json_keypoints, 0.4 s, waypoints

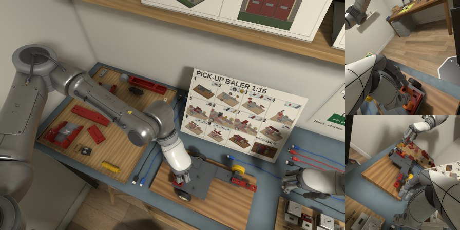R 633 -250 149, 0 1 -100, -23 97 1, 40, tips 14 23 134, 25 79 135, 6 79 135, -11 79 131. L 444 96 155, 0 0 -100, 27 96 0, 16, tips 16 -34 134, 26 -66 135, 7 -67 135, -11 -46 60. Base. Camera 274 -42 852, 42 35 -84, 61 -79 -2
{"right": {"points": [633.2, -251.2, 268.5, 639.9, -279.2, 148.3, 626.1, -221.3, 148.7], "thumb": [14.0, 23.0, 134.3], "index": [24.9, 78.7, 135.5], "middle": [6.2, 78.8, 135.0], "ring": [-11.3, 79.5, 131.5]}, "left": {"points": [444.6, 95.3, 275.0, 449.4, 112.7, 155.0, 439.6, 78.3, 155.0], "thumb": [15.9, -34.3, 133.6], "index": [25.6, -66.0, 135.5], "middle": [6.9, -66.7, 135.3], "ring": [-10.8, -46.2, 60.4]}, "base": [0.0, 0.0, 0.000]}

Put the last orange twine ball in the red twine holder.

{"right": {"points": [632.6, -250.5, 268.5, 639.3, -278.8, 148.3, 625.5, -220.7, 148.7], "thumb": [14.1, 22.8, 133.6], "index": [24.8, 78.7, 134.9], "middle": [6.2, 79.3, 135.0], "ring": [-11.3, 79.5, 131.4]}, "left": {"points": [443.5, 87.0, 269.4, 447.3, 96.3, 149.3, 441.3, 76.1, 149.4], "thumb": [14.9, -42.8, 131.1], "index": [24.6, -61.0, 134.5], "middle": [6.8, -62.2, 133.7], "ring": [-10.7, -45.4, 60.9]}}
